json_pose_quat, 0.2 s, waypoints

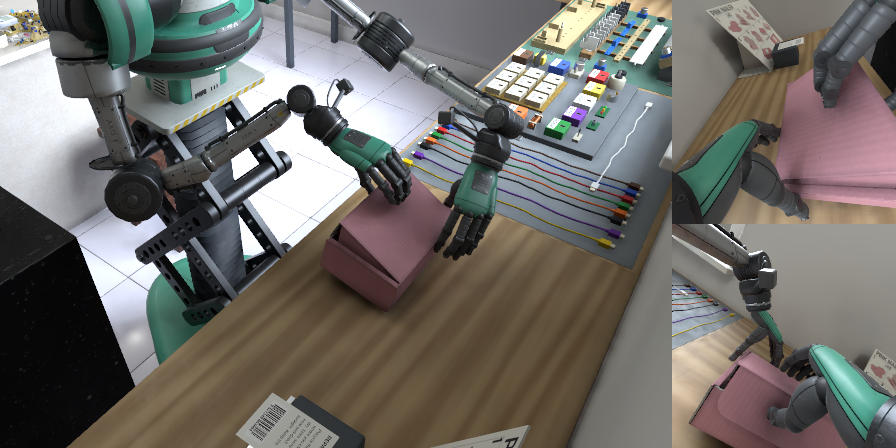R 454 31 897, 35 11 -93, 93 3 36, 55, tips 14 12 124, 21 82 126, 4 82 125, -12 82 121, -27 85 109. L 557 83 823, -30 -11 -95, -44 90 4, 96, tips 15 12 123, 24 -101 125, 4 -106 125, -13 -107 122, -28 -104 102. Base. Camera 846 -684 1535, -43 61 -67, 81 59 2
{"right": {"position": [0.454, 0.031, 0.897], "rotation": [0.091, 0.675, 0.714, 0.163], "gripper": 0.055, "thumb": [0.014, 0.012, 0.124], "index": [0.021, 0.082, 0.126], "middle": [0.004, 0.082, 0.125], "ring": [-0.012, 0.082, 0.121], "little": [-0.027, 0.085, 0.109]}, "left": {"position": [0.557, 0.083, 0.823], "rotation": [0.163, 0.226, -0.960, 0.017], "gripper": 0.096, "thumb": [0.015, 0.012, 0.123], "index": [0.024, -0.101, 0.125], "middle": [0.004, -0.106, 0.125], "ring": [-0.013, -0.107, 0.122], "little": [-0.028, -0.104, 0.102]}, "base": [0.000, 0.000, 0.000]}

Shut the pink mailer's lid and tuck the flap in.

{"right": {"position": [0.457, 0.030, 0.886], "rotation": [0.090, 0.678, 0.712, 0.159], "gripper": 0.039, "thumb": [0.015, 0.039, 0.119]}, "left": {"position": [0.551, 0.081, 0.822], "rotation": [0.164, 0.205, -0.965, 0.018], "gripper": 0.085, "thumb": [0.015, 0.011, 0.123], "index": [0.032, -0.090, 0.127], "middle": [0.004, -0.107, 0.125], "little": [-0.028, -0.105, 0.103]}}
